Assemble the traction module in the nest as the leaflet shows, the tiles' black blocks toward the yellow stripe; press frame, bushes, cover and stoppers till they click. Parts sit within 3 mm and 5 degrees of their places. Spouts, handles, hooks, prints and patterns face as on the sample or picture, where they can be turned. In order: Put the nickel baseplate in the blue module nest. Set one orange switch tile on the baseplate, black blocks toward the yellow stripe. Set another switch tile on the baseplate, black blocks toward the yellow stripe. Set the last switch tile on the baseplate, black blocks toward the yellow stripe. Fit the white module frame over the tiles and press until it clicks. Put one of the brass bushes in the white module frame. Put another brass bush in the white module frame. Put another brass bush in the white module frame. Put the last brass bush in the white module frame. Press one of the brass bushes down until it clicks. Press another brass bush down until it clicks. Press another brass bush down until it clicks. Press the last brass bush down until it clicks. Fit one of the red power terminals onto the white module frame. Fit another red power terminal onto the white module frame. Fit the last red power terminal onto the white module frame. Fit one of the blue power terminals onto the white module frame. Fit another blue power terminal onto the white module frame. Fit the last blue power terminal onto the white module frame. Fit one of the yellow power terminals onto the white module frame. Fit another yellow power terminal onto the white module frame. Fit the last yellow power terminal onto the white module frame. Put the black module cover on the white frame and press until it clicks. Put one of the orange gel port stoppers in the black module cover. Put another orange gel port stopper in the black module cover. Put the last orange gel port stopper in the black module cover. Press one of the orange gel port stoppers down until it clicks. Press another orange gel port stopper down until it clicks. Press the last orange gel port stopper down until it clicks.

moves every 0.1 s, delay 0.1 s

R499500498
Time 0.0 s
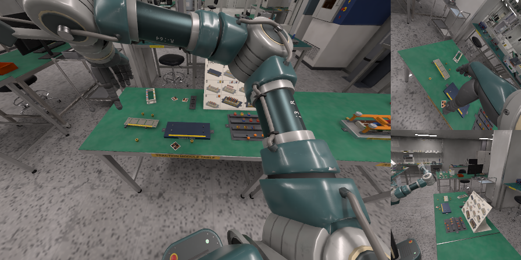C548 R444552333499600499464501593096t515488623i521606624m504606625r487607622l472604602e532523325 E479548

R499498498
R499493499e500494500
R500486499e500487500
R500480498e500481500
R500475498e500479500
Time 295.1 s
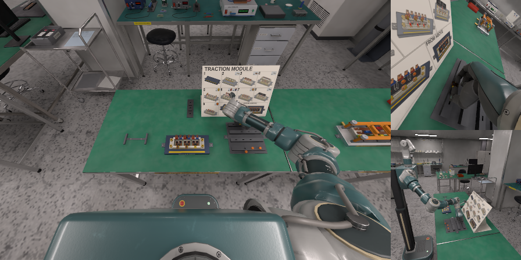C560 R568666356499599513600501501003t518534607i518559609m506543574r490540566l478539560e590597285 E500560

Rm500500497r500500497
Rt500503499i500497499m500500497r500500497l501500497
Rm500500497r500500497
Rm500500497l500500498
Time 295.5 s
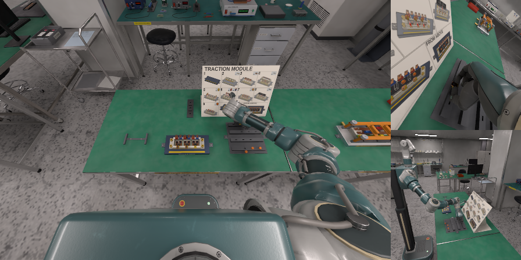C560 R568666356499599513600501501003t518533606i518558608m506543571r490540563l479539557e590597285 E500560

Ri501496498m500500497r500501498l500500498
R499499499m500500497r500501498l500501498
R499494499
R499488499
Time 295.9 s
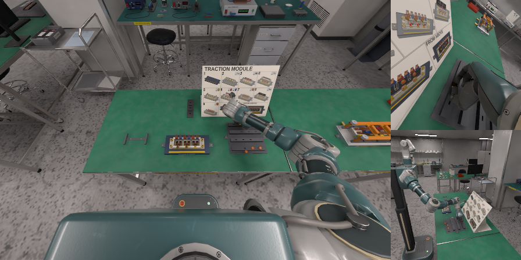C560 R568666356499599513600501501003t518533606i518558608m506543568r490541560l479540555e590597285 E500560

R499482499
R499478499500499500500
R496475497500495500500
R493473495500491499500
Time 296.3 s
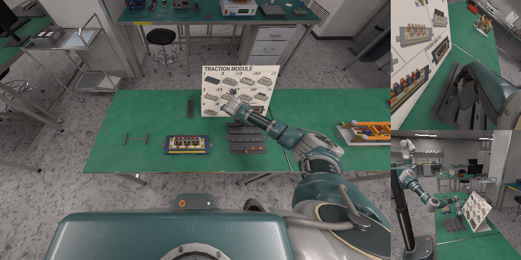C560 R568658355499599513600501502003t518533606i519558608m506543567r490541560l479540554e593594284 E500560

R489478493500487500500e512488498
R488484492500485500500
R487490492500484500500
R486492492500484500500
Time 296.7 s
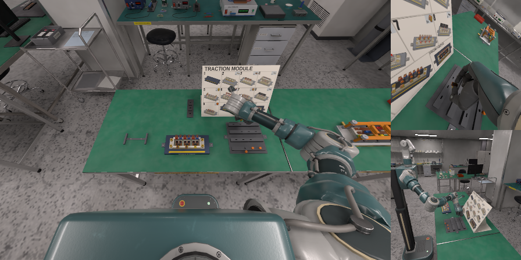C560 R564651353497599513598501518003t518533606i519558608m506543567r490541560l479540554e596591283 E500560

R486494492500483500500
R486495492500482500500
R486496491500482500500
R486497491500482500500
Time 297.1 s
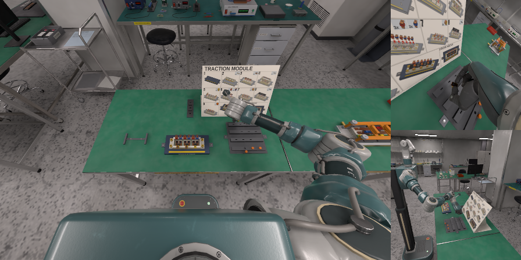C560 R558648350494599512590501544003t518533606i519558608m506543567r490541560l479540554e601588280 E500560

R485498491500482500500
R485498491500481500500e509491494
R484499491500481500500
R485499491500481500500
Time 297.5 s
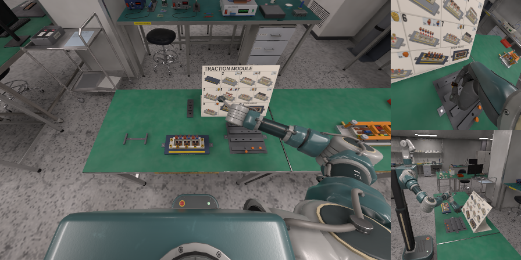C560 R553648347491599510578501563003t518533606i519558608m506543567r490541560l479540554e603587278 E500560

R484500491500481501500
R485499491500480501500
R484499491500480500500
R484499491501481500500
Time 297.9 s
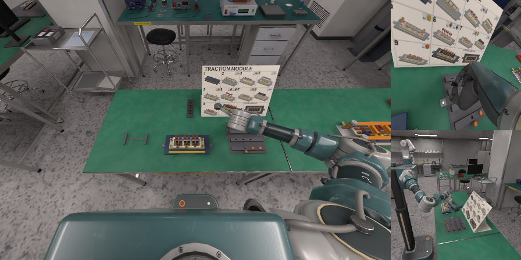C560 R546647343488599506554501584003t518533606i519558608m506543567r490541560l479540554e607584275 E500560

R484500490501481500500
R484500490500481500500
R484499491500480500500
R484499492500480500500e505491498
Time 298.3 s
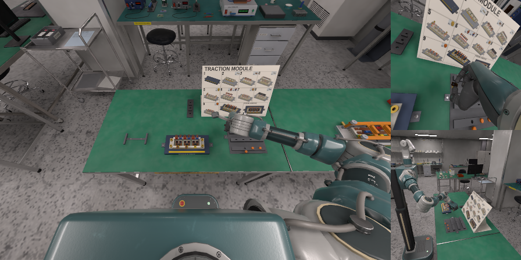C560 R541648340487599504533501594003t518533606i519558608m506543567r490541560l479540554e608583273 E500560

R485499491500480500500e505491498
R484499491500481500500e504492499
R484499490500481501500
R484499491500481501500
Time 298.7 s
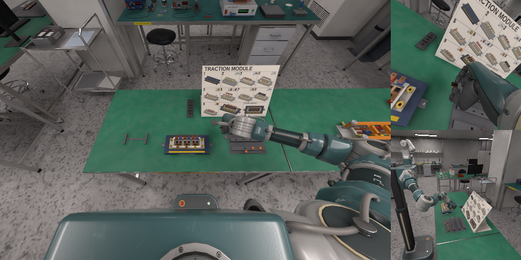C560 R534648336487599500502501600003t518533606i519558608m506543567r490541560l479540554e610579273 E500560

R484500491500481500500
R484500491500480500500
R484500491500480500500
R485499491500481500500
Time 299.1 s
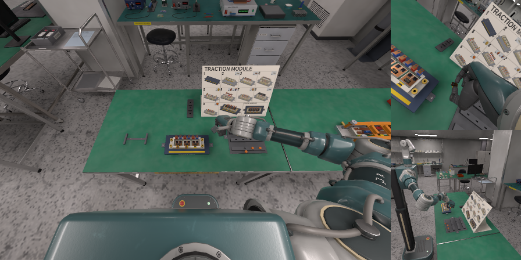C560 R527648333487599496474501597003t518533606i519558608m506543567r490541560l479540554e610578273 E500560

R484499491500481500500
R483500490500480500500
R484500491500481500500
R485499491500482500500
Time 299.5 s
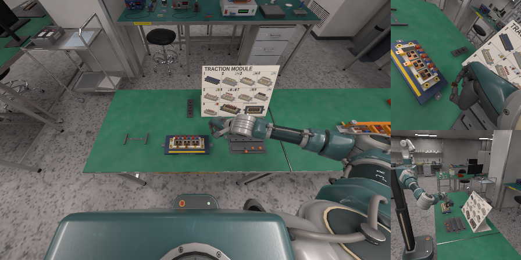C560 R522648330489599493452501588003t518533606i519558608m506543567r490541560l479540554e610576276 E500560

R486499492500483500500
R486499492500483500500e496491512
R487500492500485500500e495492512
R488500493500486500500e495493511
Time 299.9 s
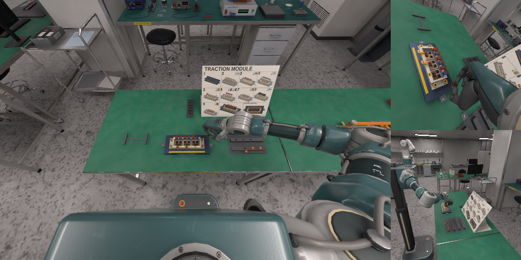C560 R516648327491599490432501573003t518533606i519558608m506543567r490541560l479540554e608574280 E500560

R489500493500487500500e495494510
R489500493500487500500
R489500494500487500500
R489500494500487500500
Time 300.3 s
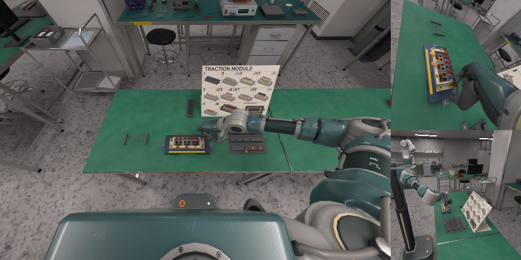C560 R512648324493599489418501557003t518533606i519558608m506543567r490541560l479540554e605571285 E500560

R490500494500488500500
R490500493500488500500
R489500494500488500500
R490501494500489500500
